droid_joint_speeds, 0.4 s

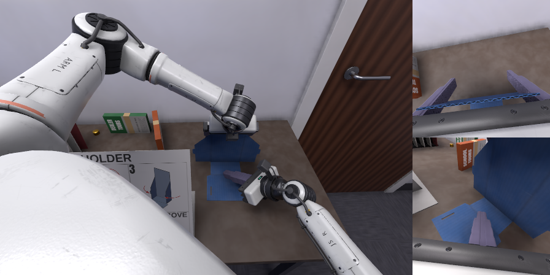R joints 43 -2 -67 59 -100 38 -53, 471 236 778, 9 83 -55, 99 -11 0, 0. L joints 98 43 -120 105 -126 75 114, 549 305 877, 44 37 -82, 64 -77 0, 128. Torso joints 372. Base. Head 40 45. Camera 131 52 1344, 54 45 -71, 64 -77 0

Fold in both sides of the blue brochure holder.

[0.00, 0.00, 0.00, -0.01, 0.00, 0.00, 0.00, 1.00, -0.04, 0.01, 0.01, -0.22, 0.32, -0.23, -0.28, 0.00, -0.003, 0.000, 0.000, 0.000, 0.00, 0.00]
